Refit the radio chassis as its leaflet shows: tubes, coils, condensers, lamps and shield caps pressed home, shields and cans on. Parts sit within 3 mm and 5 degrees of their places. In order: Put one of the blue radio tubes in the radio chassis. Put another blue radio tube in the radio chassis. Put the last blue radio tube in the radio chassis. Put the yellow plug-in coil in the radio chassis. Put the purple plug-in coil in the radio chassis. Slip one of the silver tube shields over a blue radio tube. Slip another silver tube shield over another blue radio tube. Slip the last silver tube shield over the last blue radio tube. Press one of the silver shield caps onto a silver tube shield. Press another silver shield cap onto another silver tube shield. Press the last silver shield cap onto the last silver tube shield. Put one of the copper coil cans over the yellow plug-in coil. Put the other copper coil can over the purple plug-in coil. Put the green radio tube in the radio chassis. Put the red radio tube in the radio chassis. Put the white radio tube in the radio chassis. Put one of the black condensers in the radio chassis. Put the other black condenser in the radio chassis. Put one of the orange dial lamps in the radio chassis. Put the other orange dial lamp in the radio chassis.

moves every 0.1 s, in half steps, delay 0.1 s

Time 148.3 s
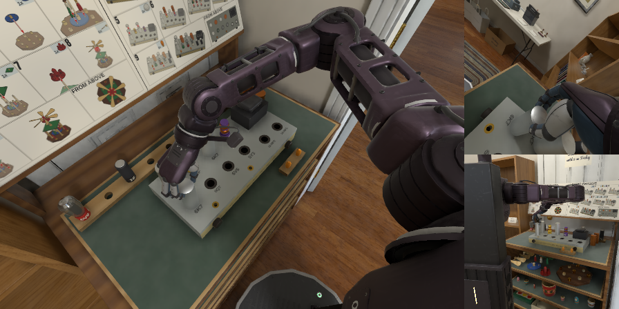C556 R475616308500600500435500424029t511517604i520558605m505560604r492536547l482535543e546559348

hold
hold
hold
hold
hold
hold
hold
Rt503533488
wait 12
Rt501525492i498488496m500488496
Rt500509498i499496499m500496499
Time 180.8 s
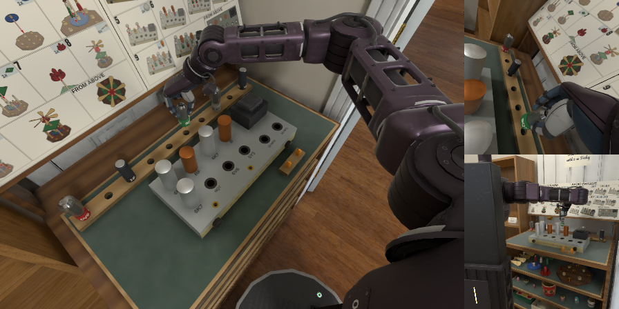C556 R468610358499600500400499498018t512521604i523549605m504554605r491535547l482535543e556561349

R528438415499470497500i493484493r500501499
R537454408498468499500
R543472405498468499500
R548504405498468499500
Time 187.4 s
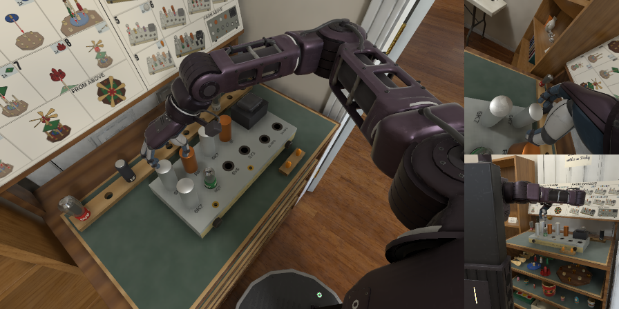C556 R461609320500600499404500471051t513508604i520571605m505571605r492534555l482532550e542565347

R392512464502530501500
R395518463502530501500
R393520462502532501500
R393522462502530501500
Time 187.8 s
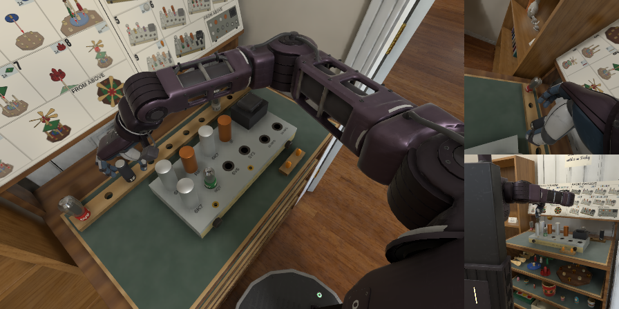C556 R438611314501600500400501492051t513508604i520571605m505571605r492534555l482532550e520568340

R393522462502528501500
R393522462501526503500
R400524466501524503500e438508443
R409526471501520503500
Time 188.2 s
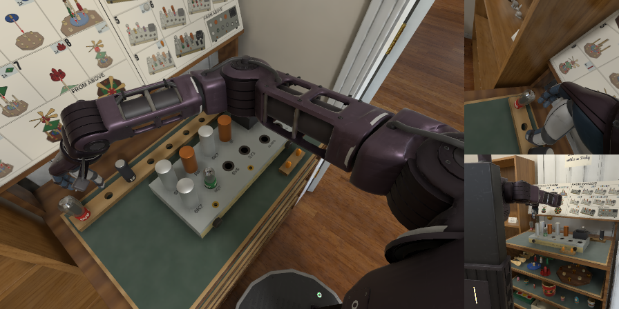C556 R417615307501600499401501511051t513508604i520571605m505571605r492534555l482532550e501571325

R427526478502514501500
R450524486502508501500
R470518493
R488512498503502504500
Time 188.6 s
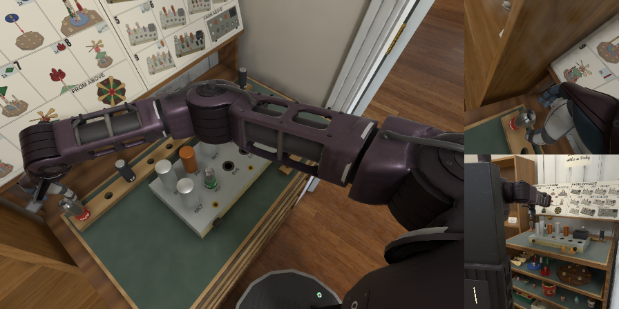C556 R405619303501600499402501517051t513508604i520571605m505571605r492534555l482532550e492572313

hold
hold
R502502496500500500500
R499506497
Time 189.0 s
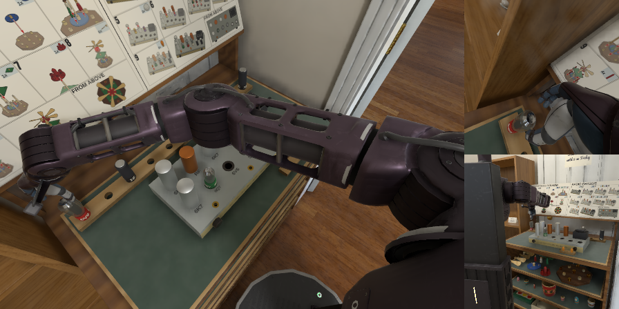C556 R405619304500600500402500518051t513508604i520571605m505571605r492534555l482532550e492572313

R499528497
R499554497
R499560497
R499548497
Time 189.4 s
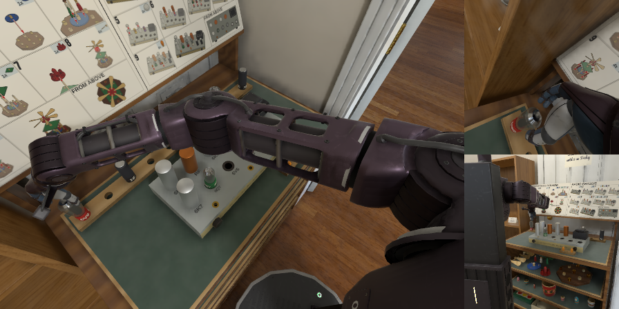C556 R404627304500600500402500518051t513508604i520571605m505571605r492534555l482532550e492576310

R501528498
R502512496
hold
hold
hold
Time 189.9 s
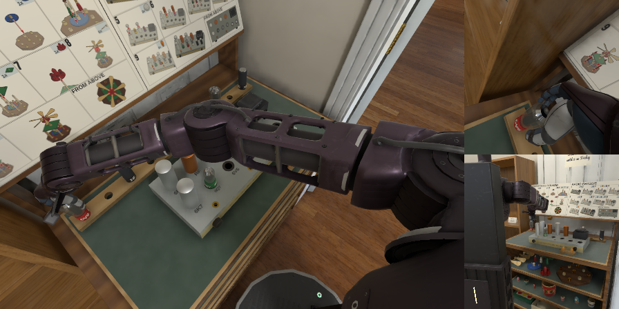C556 R404631304500600500402500518051t513508604i520571605m505571605r492534555l482532550e492578309

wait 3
Rt500506501i500495500m500495500
R500502496
Rt500505500i500495500m500495500
Rt500504500i500495500m501495500
R502502496t500504500i500495500m501495500
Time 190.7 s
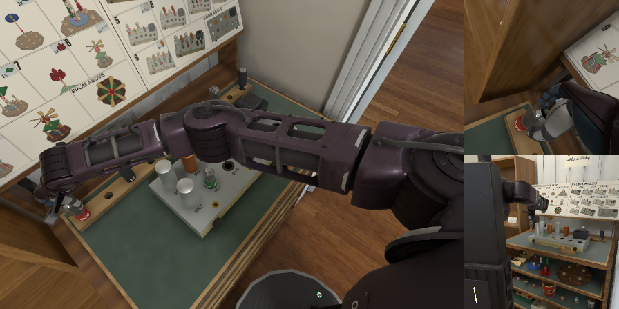C556 R404631304500600500402500518040t513513605i520565605m505566605r492534555l482532550e491578309

Rt500504500i500495500m500495500
Rt500504500i500495500m500495500
Rt500501500i500499500m500499500
Rt501515497i499493499m500494498r500500499l500501499
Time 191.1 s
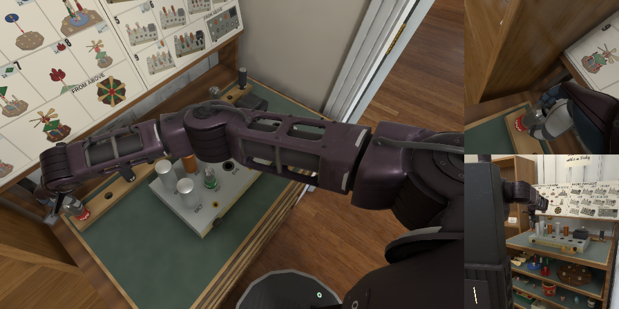C556 R404631304500600500402500518034t512515605i520561606m505561606r492534555l482532550e492578309

Rt503530490i498487496m499488495r500500497l501500498
Rt504539484i498481494m499482492l501500498
Rt503533487i498482494m499484493l501500498
Rt502525492i498486496m500488496r500500498l501500498
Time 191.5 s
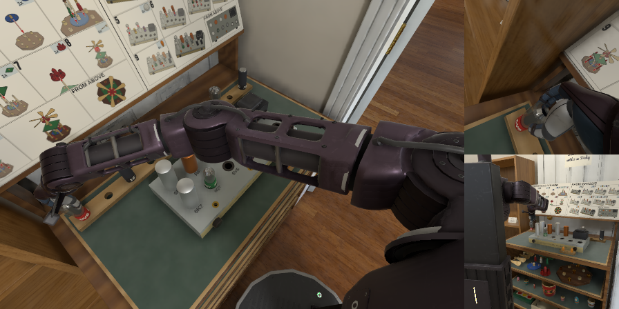C556 R404631304500600500402500518030t513518604i521561605m505560605r492534553l483533548e492578309

R502502496r500500498l500500498
Rr500500498l500500498
R502504496r500500498l500500498
R502494496
R504478497r500501498l500501498
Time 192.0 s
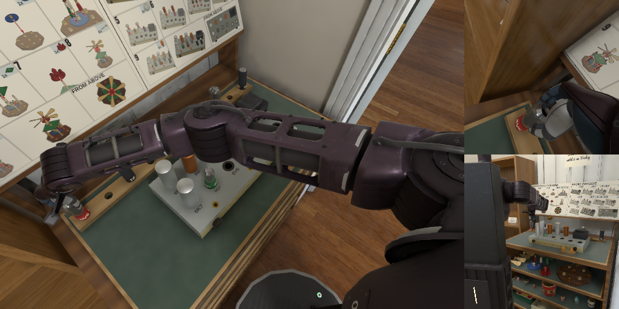C556 R404631304500600500402500518030t512518604i520561605m505560605r492533550l482533545e492578310

R513456501500498500500
R532436504500492500500e540468572
R552426508500488500500t503527491i498485496m500487495r500501499l500501499
R568420513499484497500t503531488i498483495m500485494
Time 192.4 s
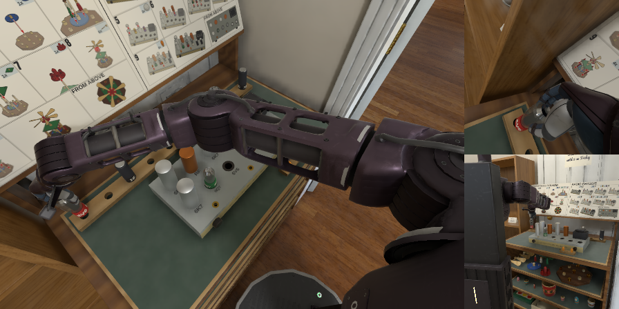C556 R408621305499600500401499515030t513518604i520561605m505560605r492534548l482534543e496572319

R577422513499480497500t503534486i498481494m500484493
R585426512501478498500t504536485m499483493r499501499l500501500
R591432513500476500500
R595440514498476499500t504535485
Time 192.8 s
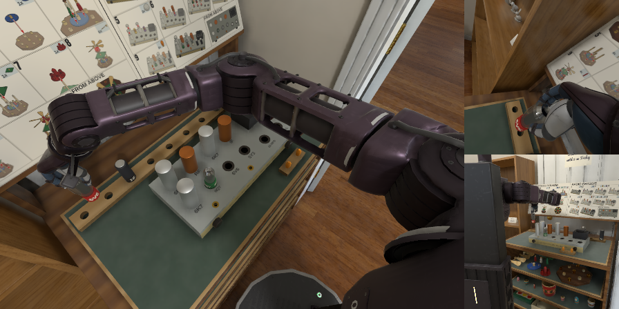C556 R424606308499600501400499502030t512518604i520560605m505560605r491535547l482535543e509566333

R599446515499474497500
R601452516499472497500e609472560
R602460517499472497500
R606466519499472497500
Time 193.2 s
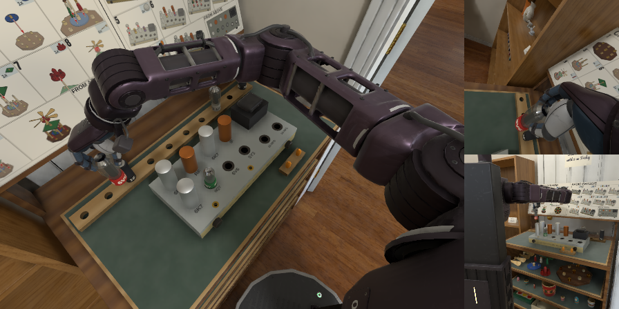C556 R444595312499600500401499483030t513518604i520561605m504560605r491536547l482535543e527561343

R608476523499472497500
R606490527499472497500
R605502533499472497500
R602514538499472497500
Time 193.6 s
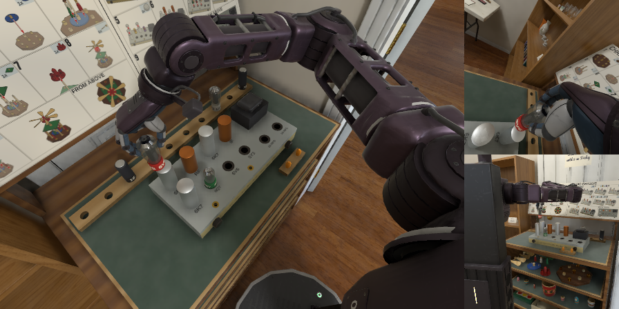C556 R466591318499600500406499465030t513518604i520561605m504560605r491536547l482535543e548560349

R597526544499472497500
R590538547499474497500
R580552546499478497500
R569568540500480500500
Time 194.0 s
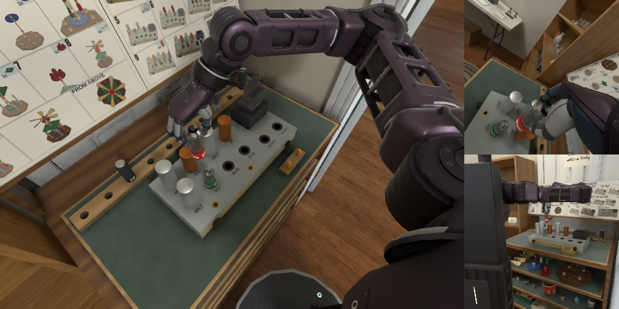C556 R486597328500600500415500448030t513518604i520561605m504560605r491536547l482535543e570558348

R555580528501482498500t503532487i498482494m500485494
R540584515499486497500t502528490i498484495m500486495
R525574505499488497500t501525492i498485496m501488496
R512556500501492498500t502527491
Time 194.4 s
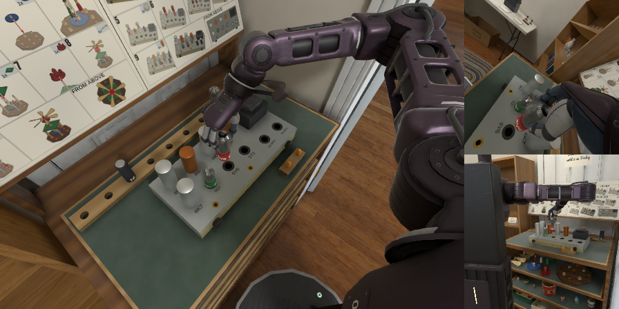C556 R497612334500600499421499438030t512518604i520561605m505560605r491536547l482535543e577558346

R505534496t502526492m500488496
R501516494i499486496
hold
hold
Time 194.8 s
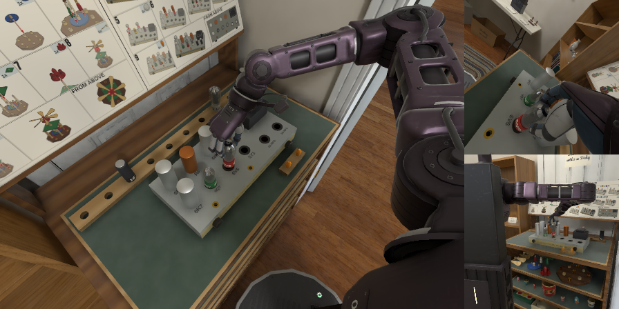C556 R498618335500600500423500436030t512518604i520560605m505560605r491536547l482535543e577558346

hold
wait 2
R495502493
hold
hold
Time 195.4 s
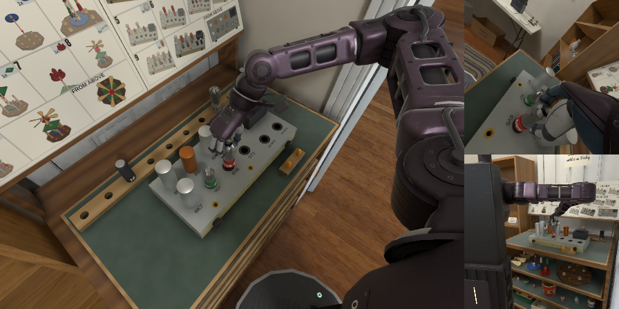C556 R498618334500600500423500436030t512517604i521560605m505560605r491536547l482535543e577558346

hold
R498502495
R496506495
R496512495t504526492
R498514495
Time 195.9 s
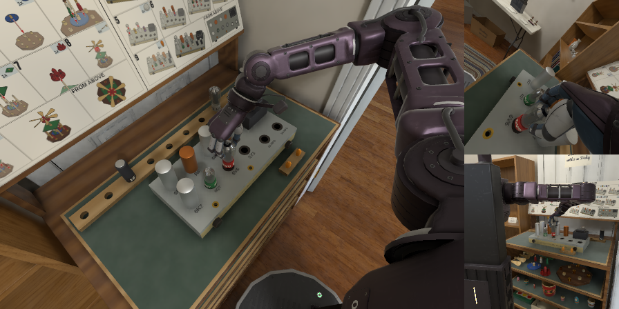C556 R497619335500600500423500437030t512517604i521560605m505560605r491536547l482535543e576558346

R498516495
R498518495
R499520493
R499522493
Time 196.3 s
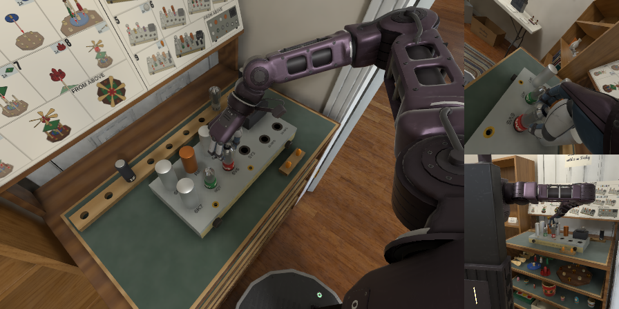C556 R497622335500600500423500436030t513517604i521560605m505560605r491536547l482535543e575559347

R499522493t503528491i497485496
R498526495t504532488i497484495m500487495
R498524495t505535486i497482495m500485495
Rt505537485i498482495m499484494
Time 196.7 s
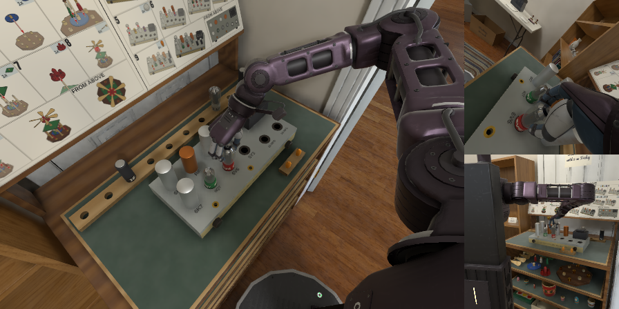C556 R497623335499600500423499437030t512517604i519560605m506559604r491536547l482535543e575559347

R498524495
R498522495
R498506495
R498492495
R498492495
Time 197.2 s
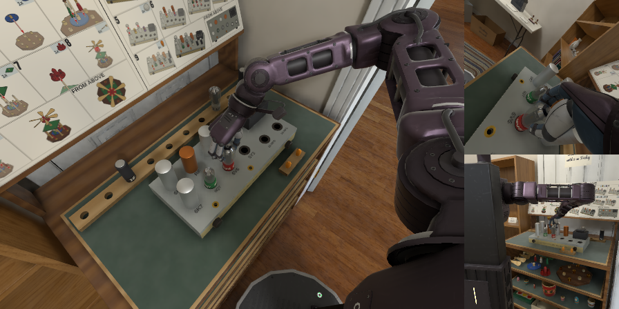C556 R497622335500600500423500436030t512518604i520560605m504559605r491536547l482535543e575559346

hold
R498494492500500500500
hold
hold
